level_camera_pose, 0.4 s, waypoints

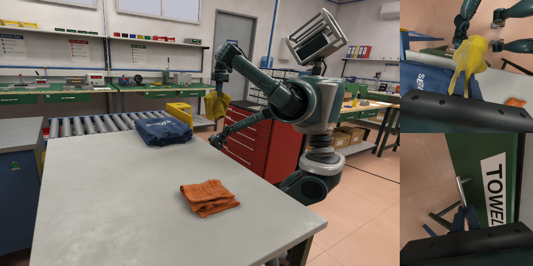R 72 585 1291, -66 65 -38, -55 -76 -33, 9. L 117 193 1253, 0 100 0, 50 0 -87, 9. Base. Camera 1274, 2 33 94, 100 -6 0
R518646573434565462445424467009 L529548563500600500550500413009 B500500500

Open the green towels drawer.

R522646575434565461445424466000 L530548563500600500551500414005
